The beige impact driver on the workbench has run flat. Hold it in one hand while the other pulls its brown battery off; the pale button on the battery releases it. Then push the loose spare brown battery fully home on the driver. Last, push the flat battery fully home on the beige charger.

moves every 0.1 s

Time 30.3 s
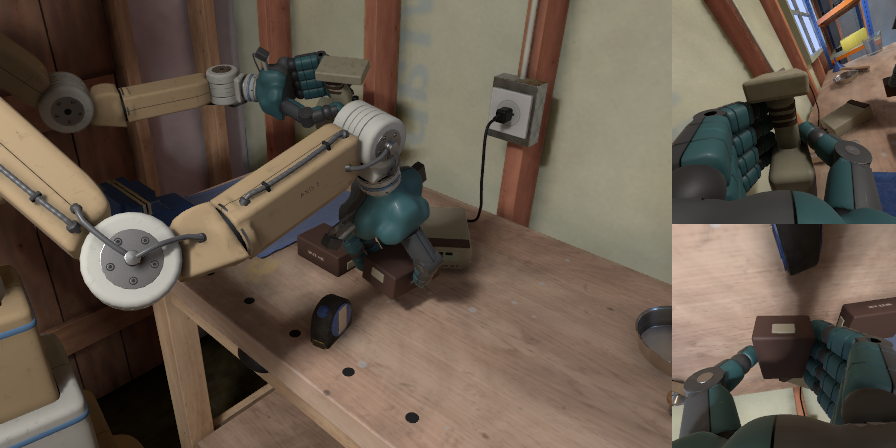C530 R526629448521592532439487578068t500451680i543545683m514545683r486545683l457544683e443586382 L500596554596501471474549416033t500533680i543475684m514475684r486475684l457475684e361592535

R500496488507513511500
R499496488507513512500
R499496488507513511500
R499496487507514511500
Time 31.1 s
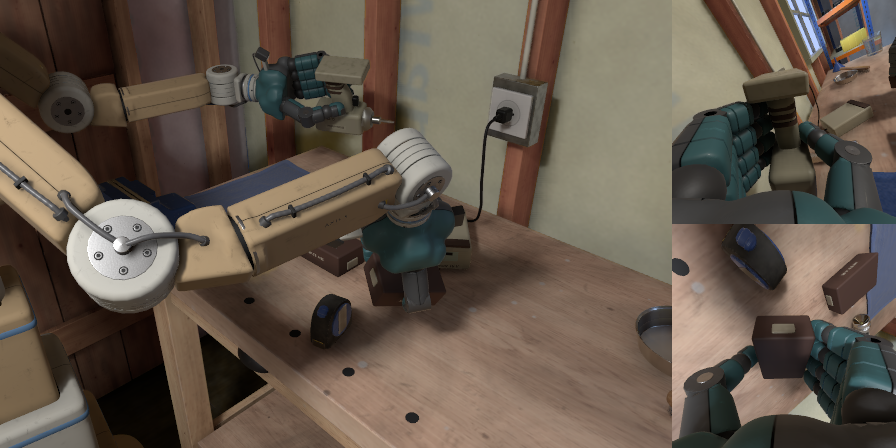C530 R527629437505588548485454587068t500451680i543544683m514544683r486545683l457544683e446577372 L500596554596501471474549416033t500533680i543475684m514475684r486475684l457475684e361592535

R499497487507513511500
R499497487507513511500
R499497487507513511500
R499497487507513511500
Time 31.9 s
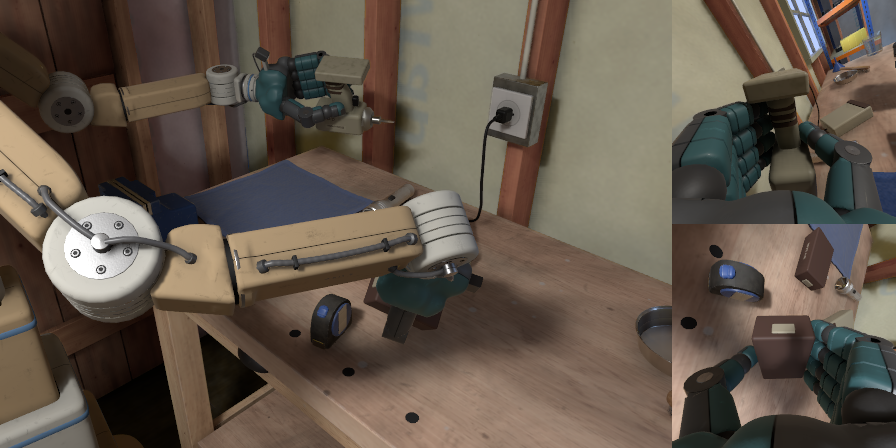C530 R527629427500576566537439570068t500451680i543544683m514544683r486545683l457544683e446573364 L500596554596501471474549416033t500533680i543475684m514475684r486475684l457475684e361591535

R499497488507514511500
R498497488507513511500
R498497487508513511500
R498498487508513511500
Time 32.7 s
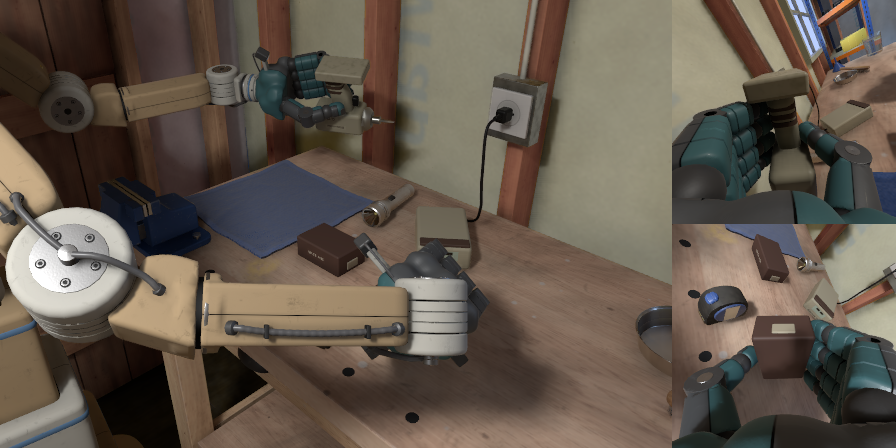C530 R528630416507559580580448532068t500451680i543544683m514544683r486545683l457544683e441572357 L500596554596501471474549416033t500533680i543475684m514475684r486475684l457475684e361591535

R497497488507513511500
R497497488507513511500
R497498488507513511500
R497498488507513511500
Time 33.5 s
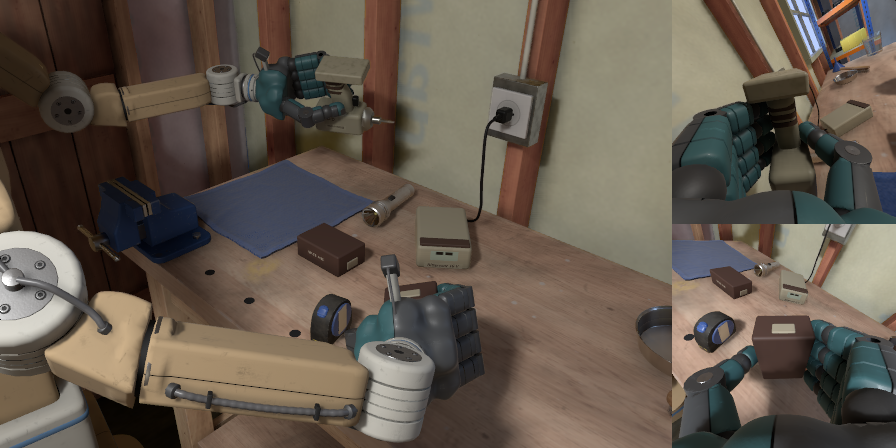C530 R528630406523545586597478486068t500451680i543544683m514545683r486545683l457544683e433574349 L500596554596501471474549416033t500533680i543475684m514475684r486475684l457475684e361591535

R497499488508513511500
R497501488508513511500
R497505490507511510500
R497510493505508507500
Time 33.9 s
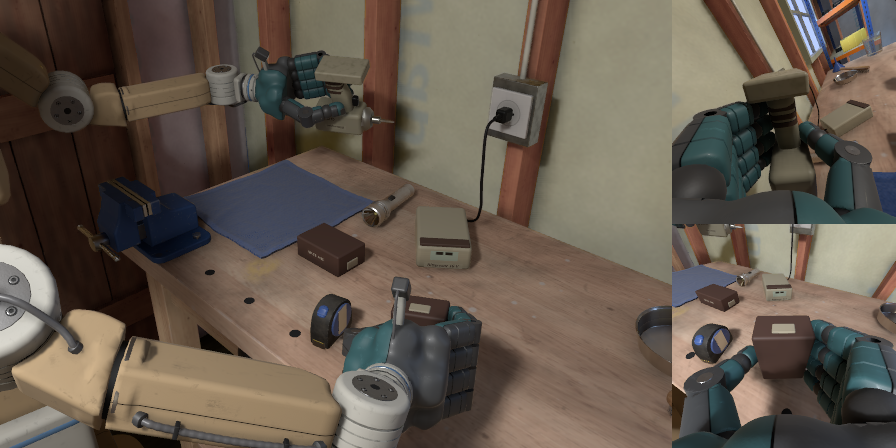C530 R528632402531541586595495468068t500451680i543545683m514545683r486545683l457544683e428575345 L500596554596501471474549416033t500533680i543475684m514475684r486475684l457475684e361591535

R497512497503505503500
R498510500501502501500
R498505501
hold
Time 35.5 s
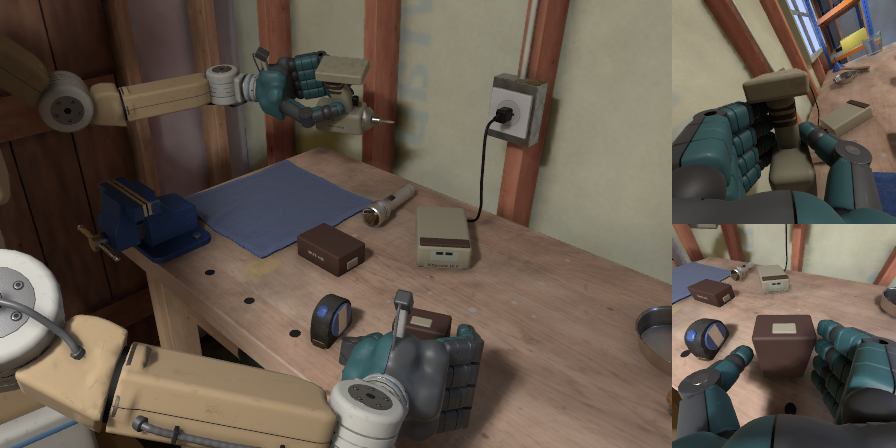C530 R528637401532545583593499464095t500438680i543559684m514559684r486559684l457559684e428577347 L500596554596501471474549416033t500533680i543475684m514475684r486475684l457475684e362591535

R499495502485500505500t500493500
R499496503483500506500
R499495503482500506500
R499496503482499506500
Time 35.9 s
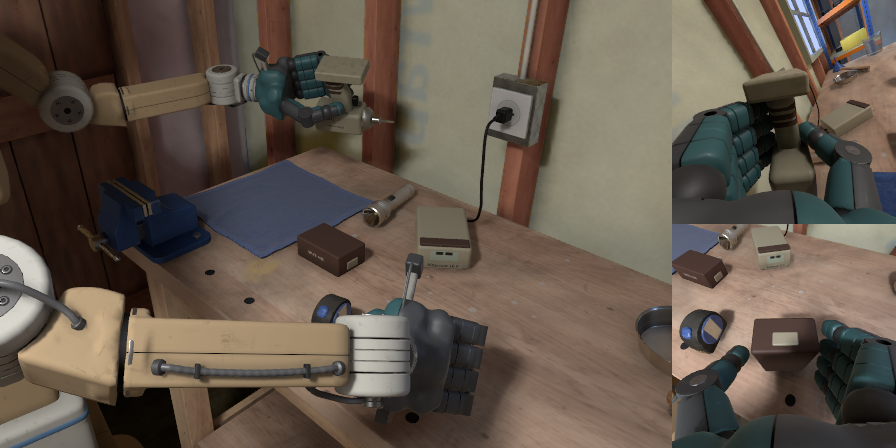C530 R528637402527568568593498465103t500434680i543563684m514563684r486563684l457563684e429571343 L500596554596501471474548416033t500533680i543475684m514475684r486475684l457475684e361591535

R499496503482499506500
R499497503482500507500
R500496503482500506500
R500497504482499506500
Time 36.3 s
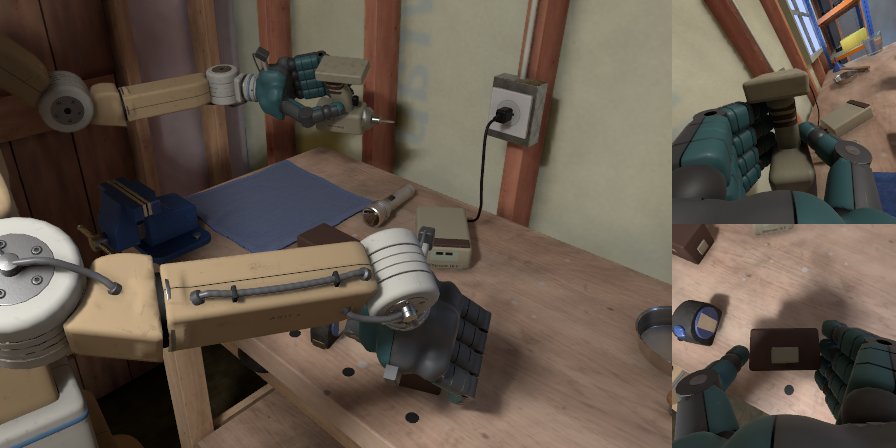C530 R528637403519586548594498465103t500434680i543563684m514563684r486563684l457563684e434570347 L500596554596501471474549416033t500533680i543475684m514475684r486475684l457475684e362591535

R499497504482499506500
R499497504482499506500
R499498504482500506500
R499498504481500507500
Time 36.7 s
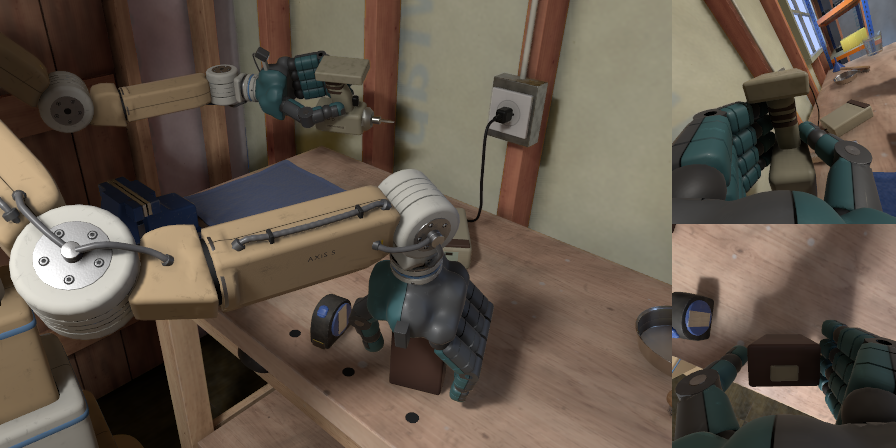C530 R529637404510597523594498465103t500434680i543563684m514563684r486563684l457563684e442572358 L500596554596501471474549416033t500533680i543475684m514475684r486475684l457475684e361591535

R499498504481499507500
R499498505482499507500
R498499505482499506500
R498500505482499506500
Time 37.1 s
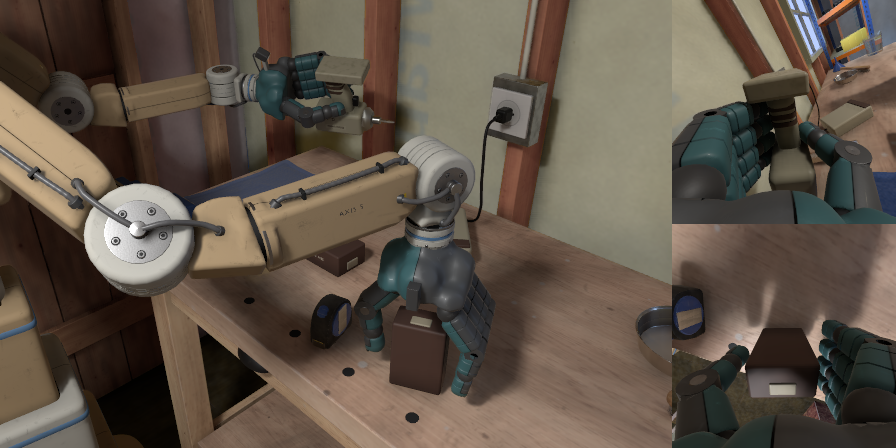C530 R530637405500600496594498466103t500434680i543563684m514563684r486563684l457563684e450575375 L500596554596501471474548416033t500534680i543475684m514475684r486475684l457475684e361591535

R498500505482499507500
R498500505482499507500
R498499505483499506500
R497499504486499505500
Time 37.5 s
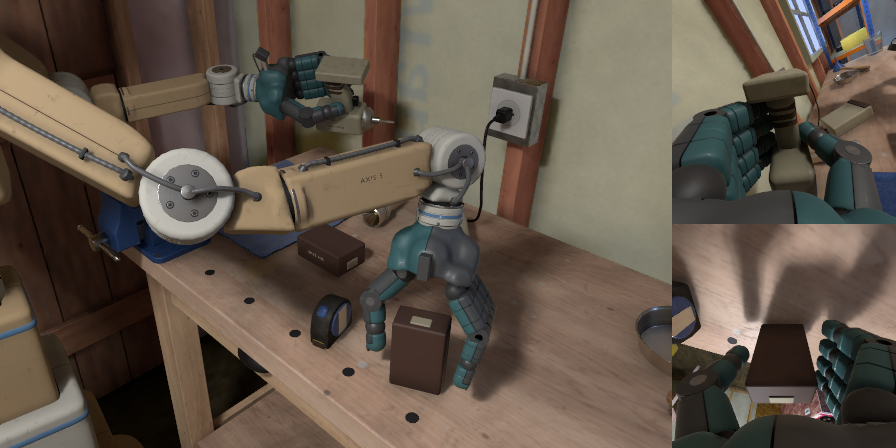C530 R530637406490595471594499466103t500434680i543563684m514563684r486563684l457563684e456573396 L500596554596501471474548416033t500533680i543475684m514475684r486475684l457475684e361592535

R496499502491499503500
hold
hold
hold
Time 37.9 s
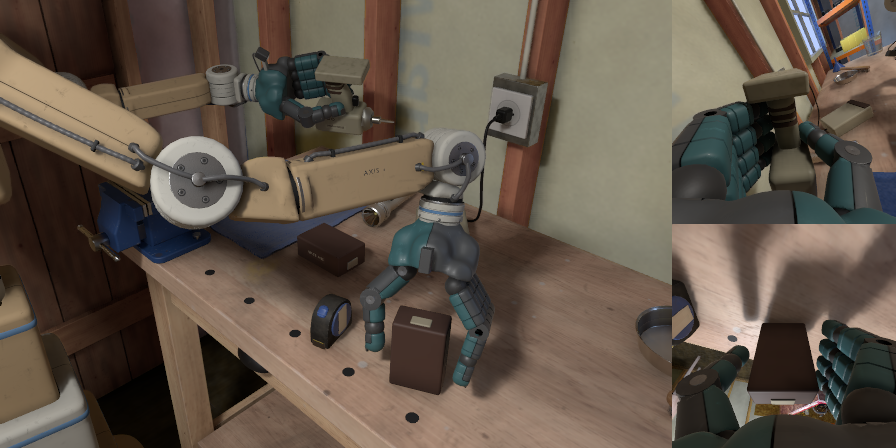C530 R530638406488593466594499467103t500434680i543563684m514563684r486563684l457563684e457572401 L500596554596501471474549416033t500533680i543475684m514475684r486475684l457475684e361592535

R497496500t500503500i500498500m500498500r500498500l500498500
R496495500501499500500t500509500i500492500m500492500r500492500l500492500
Rt500512500i500489500m500489500r500489500l500489500
Rt500512500i500488500m500488500r500488500l500488500
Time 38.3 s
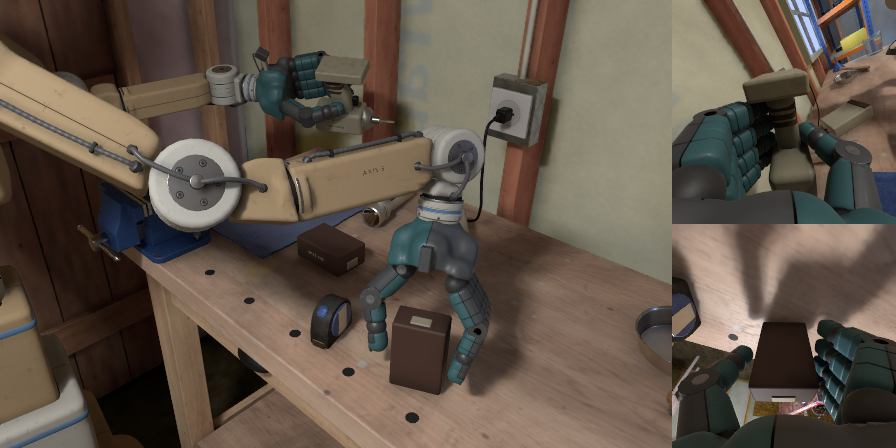C530 R530637406489594467595500468088t500441680i543555684m514555684r486555684l457555684e457572401 L500596554596501471474549416033t500534680i543475684m514475684r486475684l457475684e361592535

Rt500512500i500488500m500488500r500488500l500488500
Rt500512500i500488500m500488500r500488500l500488500
Rt500504500i500499500m500499500r500499500l500499500
Rt500510499i500497499m500497499r500497499l500497499
Rt500520497i500494499m500494499r500494499l500494499
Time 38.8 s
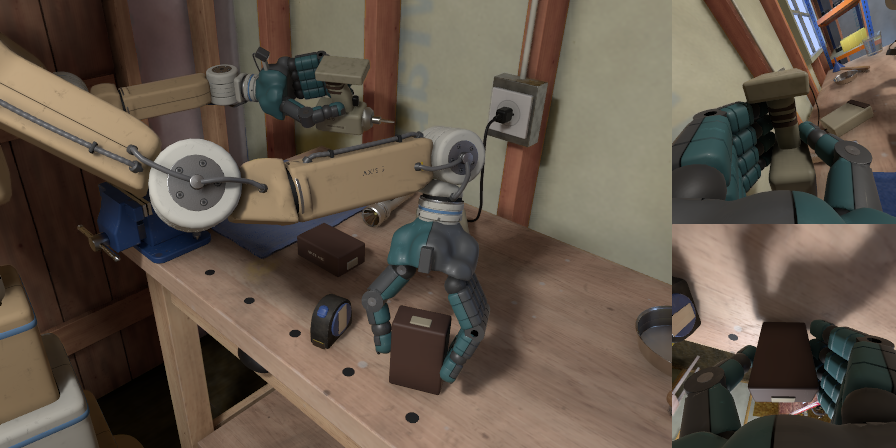C530 R530637406489594467595500468070t500451680i543546684m514546684r486546684l457546684e457572401 L500596554596501471474549416033t500534680i543475684m514475684r486475684l457475684e361592535

Rt500525495i500490499m500490499r500490499l500490499
Ri500491499m500490499r500490499l500491499
Rt500526494i500488498m500487498r500487498l500488498
hold
R498495499t500525495
R497487499
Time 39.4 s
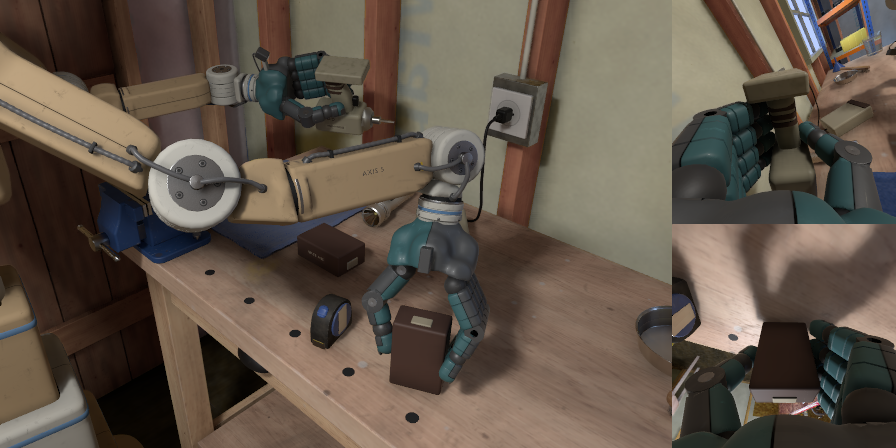C530 R530637406489594467595500468067t500453680i543546683m514546683r486546683l457546683e457572401 L500596554596501471474549416033t500534680i543475684m514475684r486475684l457475684e361592535

R497477500
R497468500
R497465500
R497475500
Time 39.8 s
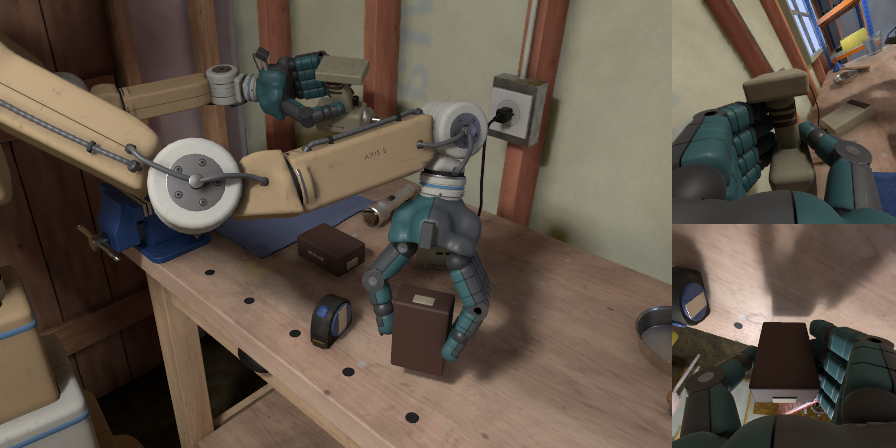C530 R530626406489594467595499468067t500453680i543546683m514546683r486546683l457546683e458570398 L500596554596501471474549416033t500534680i543475684m514475684r486475684l457475684e361592535

R498489500
hold
hold
R499487507503498500500 L496495499500501499500
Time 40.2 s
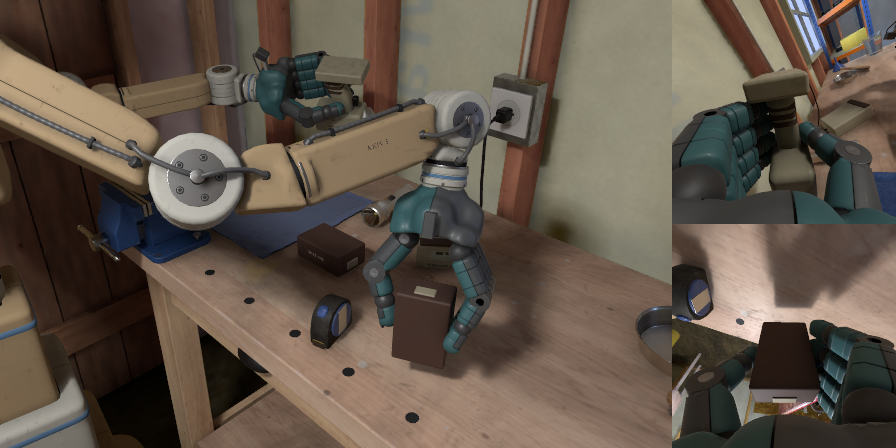C530 R530625406489594467595500468067t500453680i543546683m514546683r486546683l457546683e459569398 L500596554596501471474549416033t500534680i543475684m514475684r486475684l457475684e361592535

R501479515506495501500 L493494499501502499500
R504478524510492501500 L491493499501502499500
R503484531513489502500 L491494499500502499500
R501486534515488502500 L492494499500503498500
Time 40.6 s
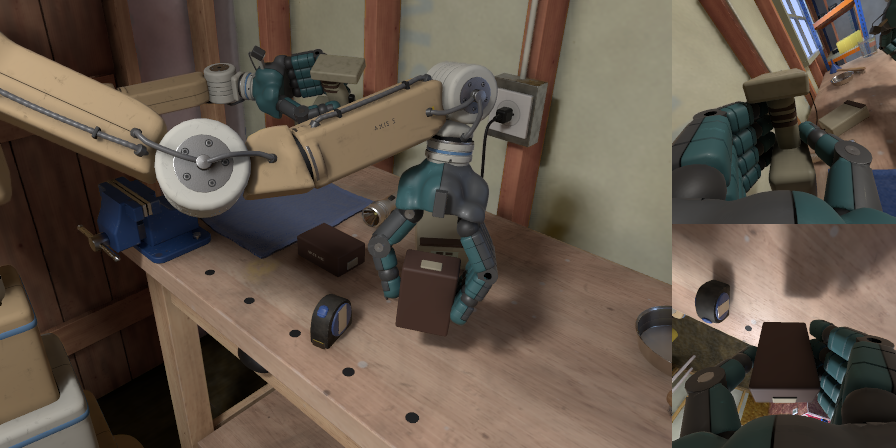C530 R532618416490597479598506480067t500453680i543546683m514546683r486546683l457546683e461565399 L498595554595501468472549418033t500534680i543475684m514475684r486475684l457475684e360592536

R499486535515488502500 L493494499501503498500
R496484536515488502500 L492493499501503498500
R493482537515488502500 L491493498501503499500
R490480537515489501500 L491493498501503499500
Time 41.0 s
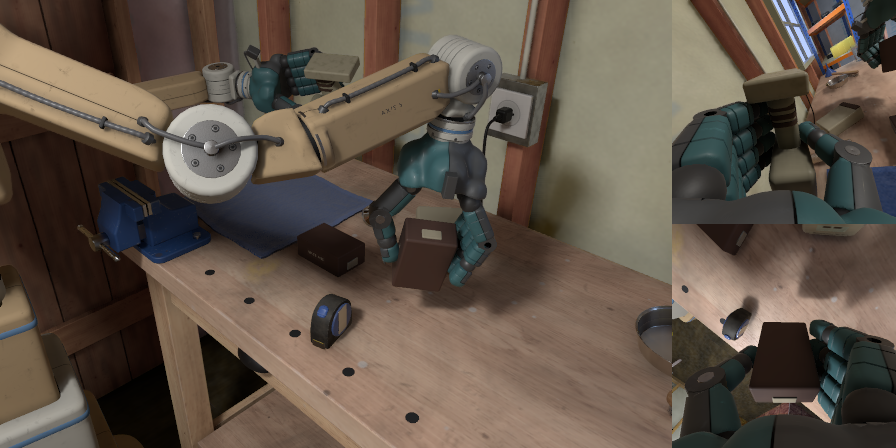C530 R532613432488599499599512500067t500453680i543546683m514546683r486546683l457546683e463562401 L495594553593499464470551420033t500534680i543475684m514475683r486475683l457475684e359592537

R488478538515489501500 L491493498501504498500
R486478537515488501500 L490493498501504498500
R484477538515488501500 L490493499501504498500
R481475538515488501500 L490493499501504498500
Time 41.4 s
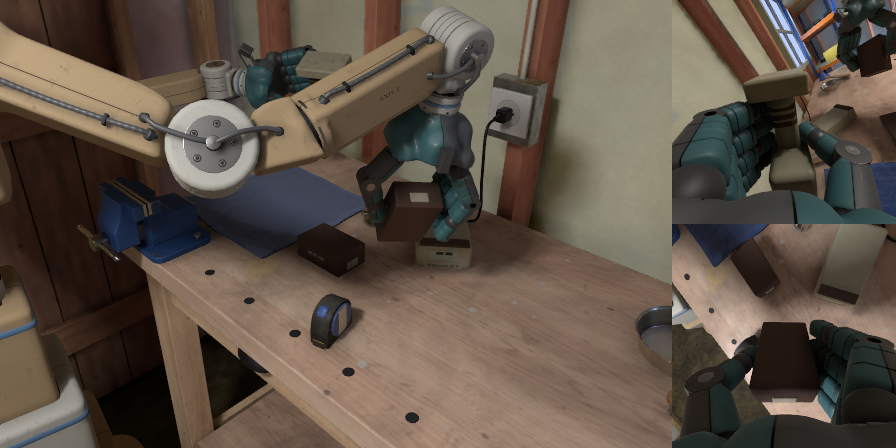C530 R527605450485597519597511521067t500453680i543546683m514546683r486546683l457546683e463562403 L492593553591498459466553422033t500534680i543475683m514475683r486475683l457475684e358592539

R479473538515489501500 L491493499501503498500
R478472537515489501500 L491493498501503499500
R476472537515488501500 L490493498501504499500
R474471538516488501500 L490493499501504498500
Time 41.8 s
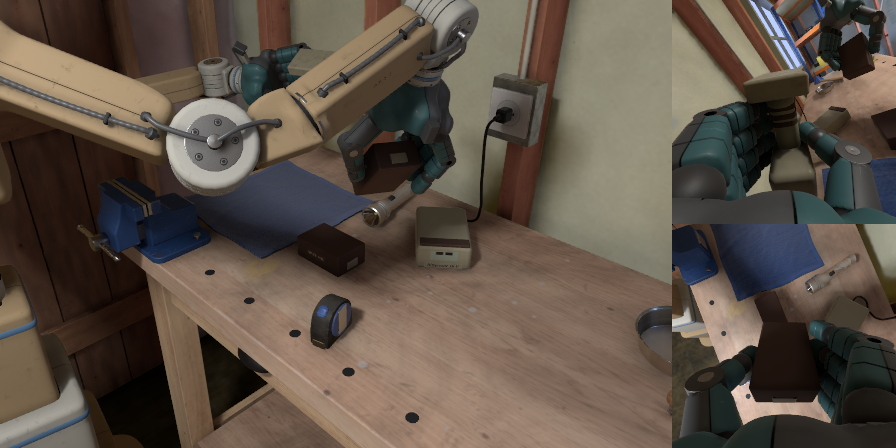C530 R519594467479591536592505540067t500453680i543546683m514546683r486546683l457546683e463562404 L489592552589497454463555425033t500534680i543475683m514475683r486475683l457475684e357591541

R473469538516488501500 L491493499501504498500
R472468537515488501500 L491493499501503498500
R471468537515489501500 L492493498501503498500
R470468536516489501500 L492494498501503499500
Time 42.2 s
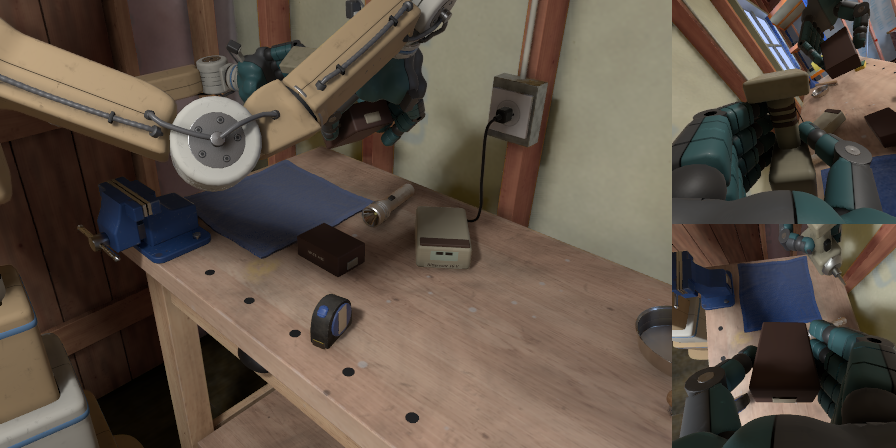C530 R507582484470581551583495556067t500453680i543546683m514546683r486546683l457546683e463563408 L486590552586496449461557428033t500534680i543475683m514475683r486475683l457475683e356591543

R470468534515489501500 L492493498501503499500
R470468534515489501500 L492494499501503499500
R469468534516489501500 L493494499501503499500
R469468533516489501500 L494495499501502499500
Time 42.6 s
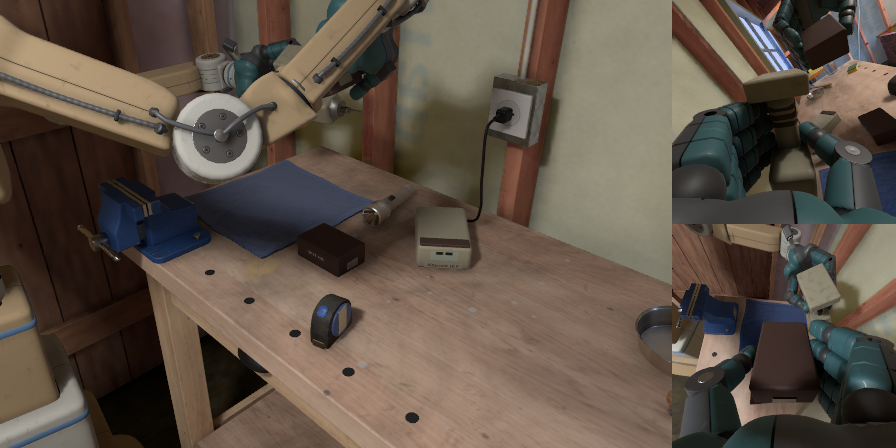C530 R495569500460567563572481567067t500453680i543546683m514546683r486546683l457546683e462563414 L484589552584496445458559431033t500534680i543475683m514475683r486475683l457475683e356590544

R469468533515489501500 L494495499500502498500
R469468532515489501500 L494495499500502499500
R470469532516489501500 L494494499500502499500
R471471531516489501500 L495494498
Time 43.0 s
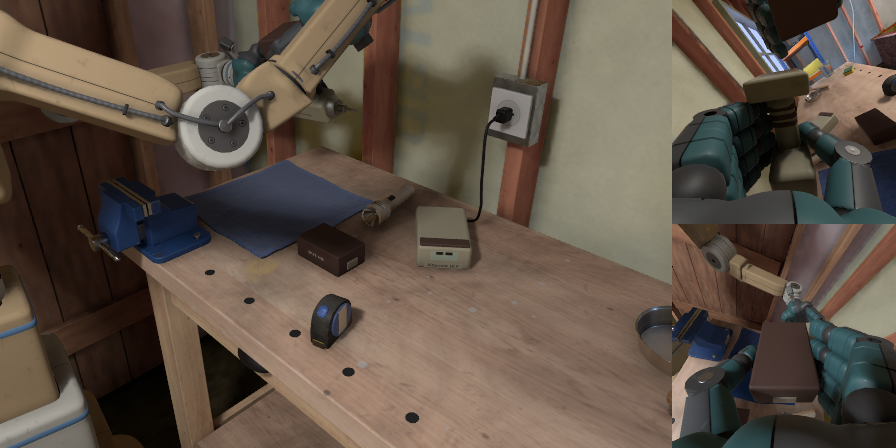C530 R482556515448551568560466572067t500453680i543546683m514546683r486546683l457546683e460563423 L482588552582495443457560433033t500534680i543475683m514475683r486475683l457475683e356590545

R473474530516490501500 L495496498501501499500
R479483528513492501500 L495496499
R486493524510494501500 L496495499500501499500
R494501515506496501500 L496495498
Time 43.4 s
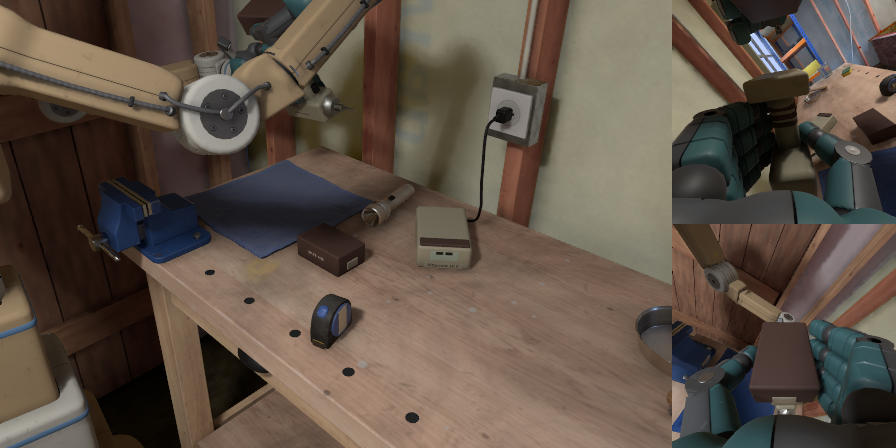C530 R473549528438537569551452571067t500453680i543546683m514546683r486546683l457546683e458562432 L481588552581495442457561433033t500534680i543475683m514475683r486475683l457475683e355590545

R500507506 L497496498500501500500
R501505500 L497496498
hold
hold
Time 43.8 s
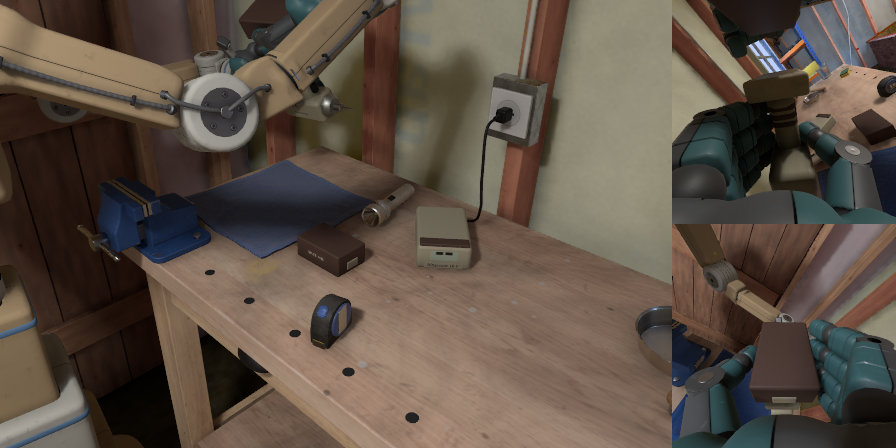C530 R474552530437535569550451571067t500453680i543546683m514546683r486546683l457546683e457562434 L480588551581495441456561434033t500534680i543475683m514475683r486475683l457475683e355590545

hold
R501504502501501500500 L498496499500500499500
R504512506
R506518507
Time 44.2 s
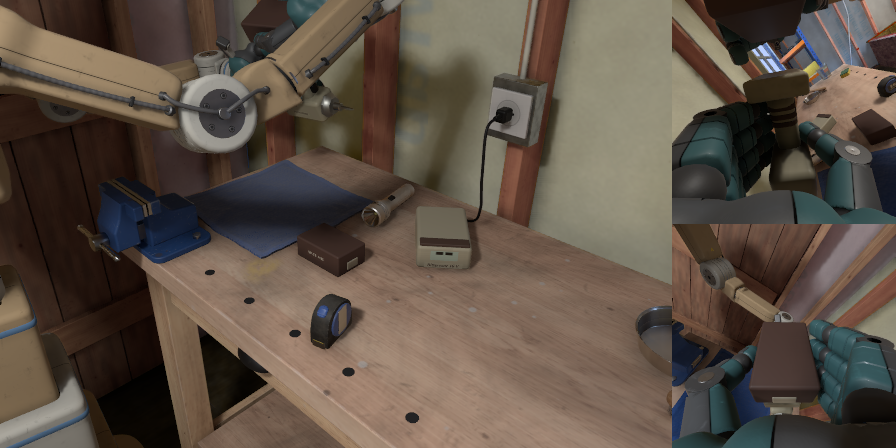C530 R475555531437534570551451570067t500453680i543546683m514546683r486546683l457546683e457563435 L480588551581495441456561434033t500534680i543475683m514475683r486475683l457475683e355590545

R506518507
R504514505500500500500
R501508503
R499502501
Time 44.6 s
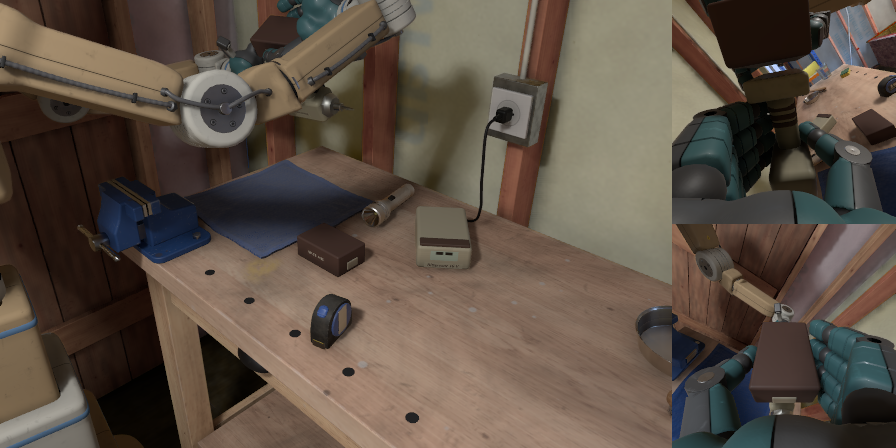C530 R478562534437534570551451571067t500453680i543546683m514546683r486546683l457546683e456562437 L480588552581495441456561434033t500534680i543475683m514475683r486475683l457475683e355590545

hold
hold
hold
R498499498
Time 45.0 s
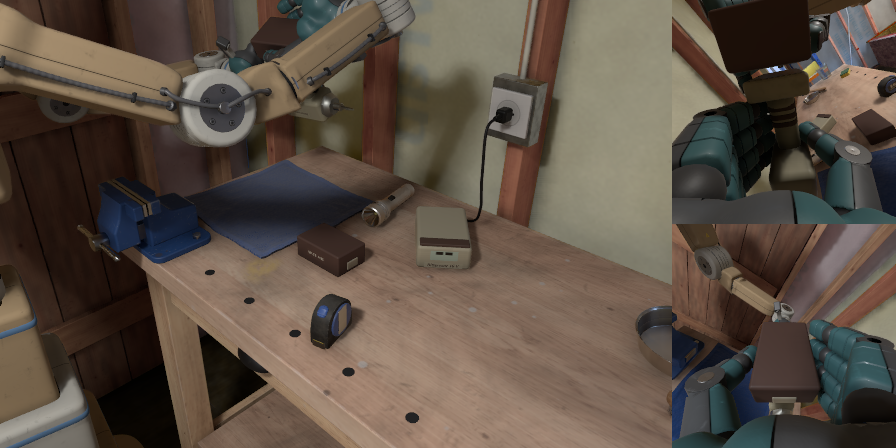C530 R478562534437534570551451570067t500453680i543546683m514546683r486546683l457546683e456562437 L480588551581495441456561434033t500534680i543475683m514475683r486475683l457475683e355590545

R498500498500500499500
R498501499
R499502500
R501505502
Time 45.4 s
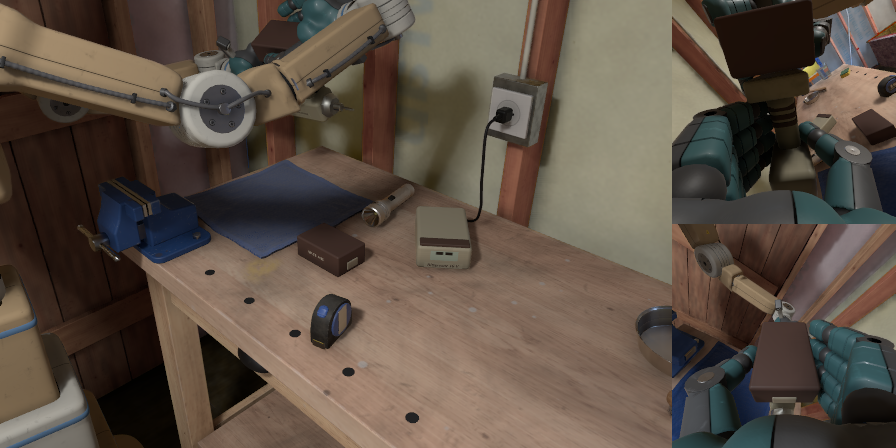C530 R478564534437535569551450571067t500452680i543546683m514546683r486546683l457546683e456562438 L480588551581495441456561434033t500534680i543475683m514475683r486475683l457475683e355590545

R502508503
R503512504
R504514504 Lt500475491i500510497
R504514504
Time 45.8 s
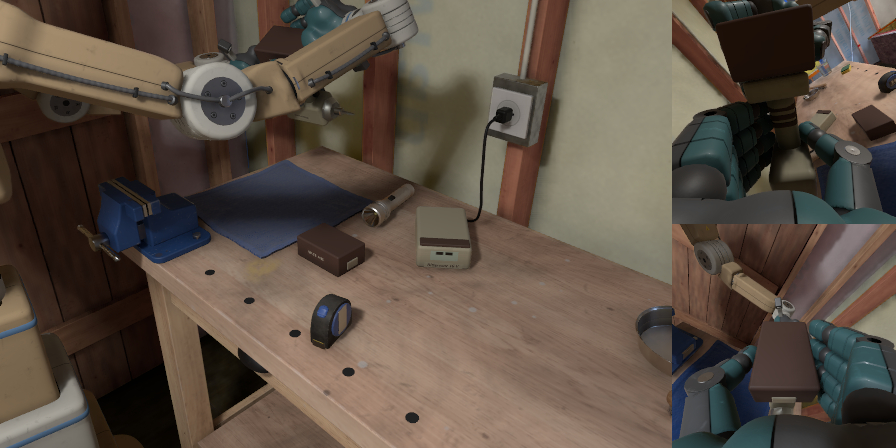C530 R479567536436534569550451571067t500452680i543545683m514545683r486545683l457545683e456560440 L481590553582497443456561434033t500534680i543475683m514475683r486475683l457475683e355590546

R503513503
hold
R501507500
R499498497 L497481490
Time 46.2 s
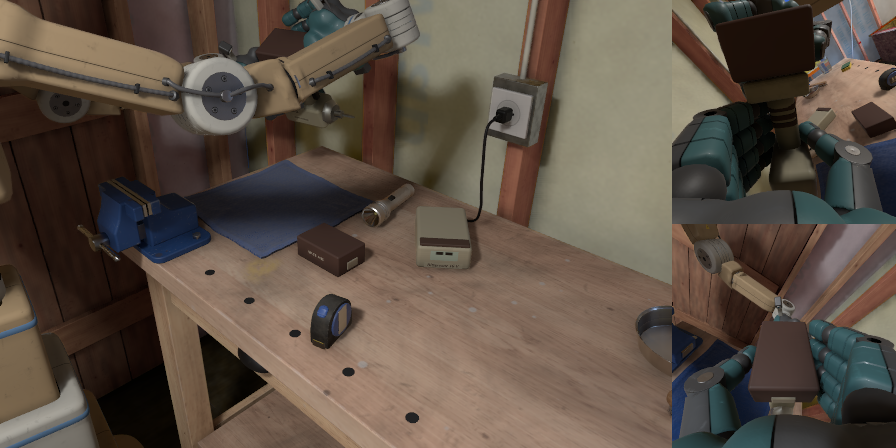C530 R480568536435534568550451571067t500452680i543545683m514545683r486545683l457545683e456559441 L481591554582498443456561434033t500534680i543475683m514475683r486475683l457475683e355590546

R495489493
R494486492
R494486492
R495490494
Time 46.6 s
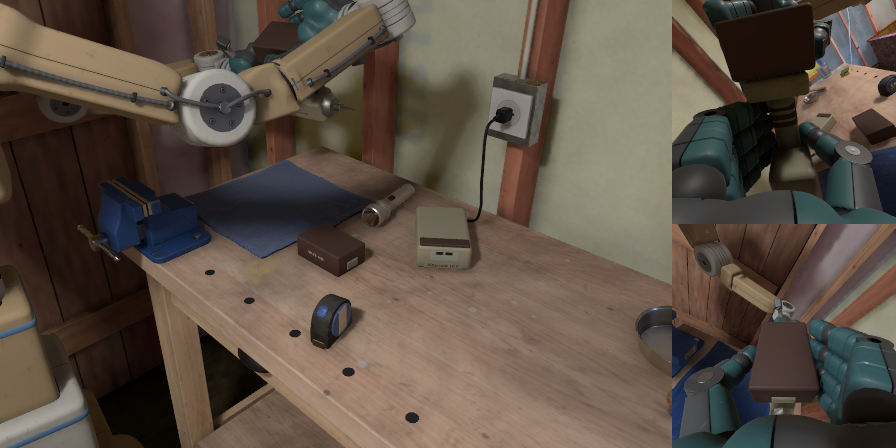C530 R478564534437535570551451571067t500452680i543545683m514545683r486545683l457545683e456562438 L480587551581495441456561434033t500534680i543475683m514475683r486475683l457475683e355590545

hold
hold
R498497499t500520497i500492499m500491499r500491499l500492499
R498498499t500507500i500497500m500497500r500497500l500497500
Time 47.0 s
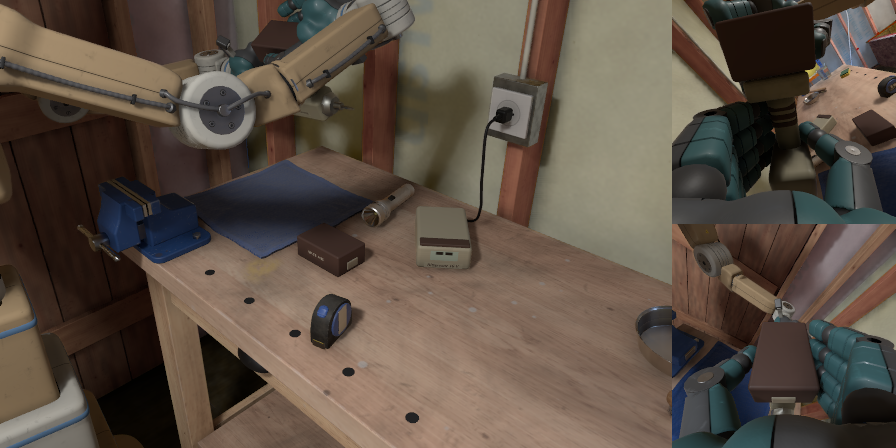C530 R478564534437535570551450570068t500452680i543545683m514545683r486545683l457545683e456563437 L481587551581494441456561434033t500534680i543475683m514475683r486475683l457475683e355590545

Rt500499500i500501500m500501500r500501500l500501500
Rt500499500i500501500m500501500r500501500l500501500
Rt500499500i500502500m500502500r500502500l500502500
R498497498500501499500t500498500i500502500m500502500r500502500l500502500
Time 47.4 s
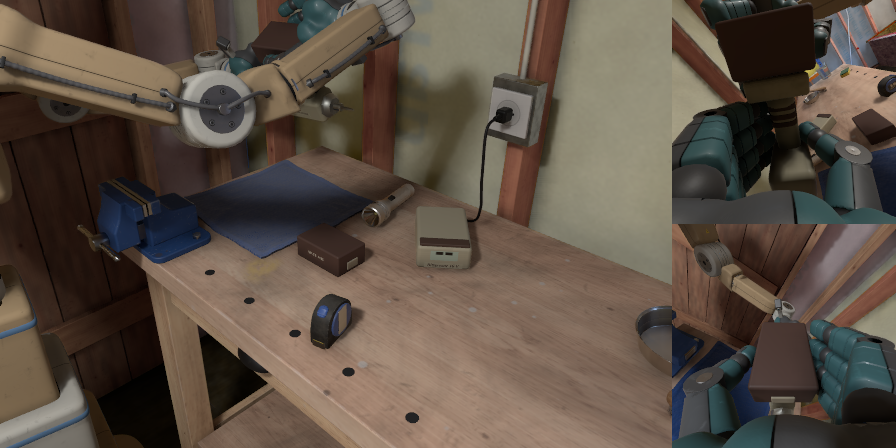C530 R478564534437535570551450571072t500449680i543547683m514547683r486547683l457547683e456562438 L480588551581495441456561434033t500534680i543475683m514475683r486475683l457475683e355590545

R502498499498503494500t500495500i500505500m500506500r500506500l500505500 L501496500500498500500
R507499500495504489500t500488500i500511500m500511500r500511500l500511500 L505495500500496500500
R509497500493505486500t500484500i500515500m500515500r500515500l500515500 L507494499501495500500
R509497500493506484500t500488500 L508494500501494500500
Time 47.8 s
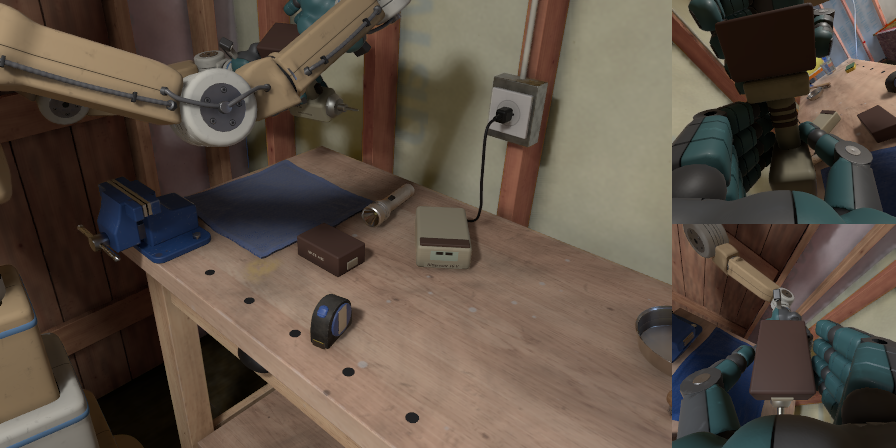C530 R482564535447547570547448571090t500441680i543557684m514557684r486557684l457557684e456561437 L483588552584496446459562433033t500534680i543475683m514475683r486475683l457475683e355590544

R509497500493506483500 L508494500500494500500
R509496501494506483500 L508494501500494500500
R508496501494507483500 L508494501501494500500
R508497501494507483500 L508495501500493500500
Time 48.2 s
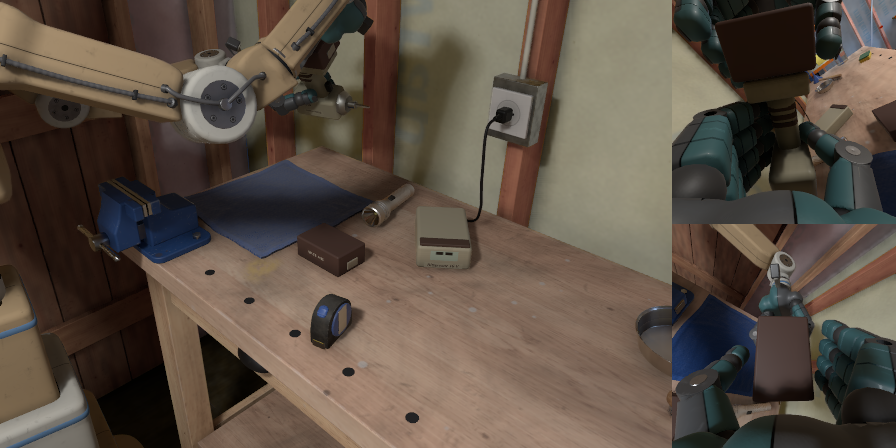C530 R487564535468566568540444572103t500434680i543563683m514563683r486563683l457563683e456561439 L487588553588498453465564431033t500534680i543475683m514475683r486475683l457475683e356592542

R509497501495506483500 L508495501500493500500
R509496501496506483500 L508495501501494500500
R509497501496507482500 L508495501501494500500
R509498500496507482500 L508495500500494500500
